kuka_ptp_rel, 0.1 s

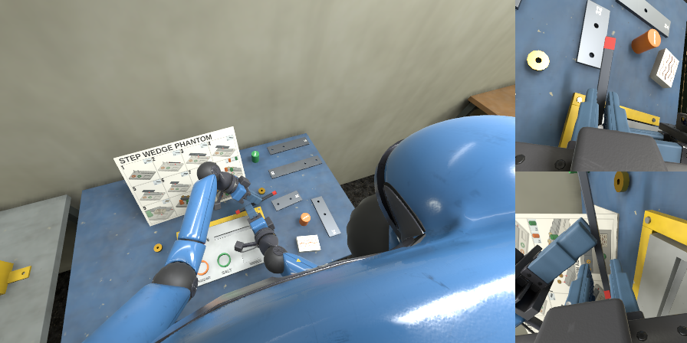R joints -32 -36 117 -64 -38 156, 393 -167 91, 92 -8 -39, -40 -12 -91, 22. L joints -35 26 69 42 -91 -50, 422 -209 100, -36 -58 -74, -92 9 38, 12. Torso joints 768. Base. Head -29 56. Camera 94 -34 832, 49 -27 -83, -48 -88 0

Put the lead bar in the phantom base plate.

R: PTP_REL {A1 1.84, A2 -2.03, A3 2.99, A4 5.06, A5 -0.71, A6 -4.99}
L: PTP_REL {A1 0.07, A2 -0.01, A3 0.01, A4 0.04, A5 -0.04, A6 -0.05}
L: GRIP(0.4)
